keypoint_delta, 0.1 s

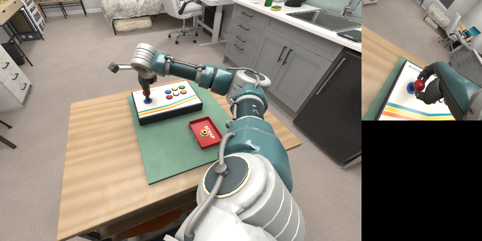R -151 438 576, -1 100 -1, -22 1 98, 27, tips 13 24 124, 24 66 126, 6 66 125, -10 42 56, -22 42 51. Head -56 47. Camera 558, 0 74 68, 100 0 0

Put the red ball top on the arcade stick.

R499500500482500515520500486t505514497i498492498m500494498r500500500l500500500
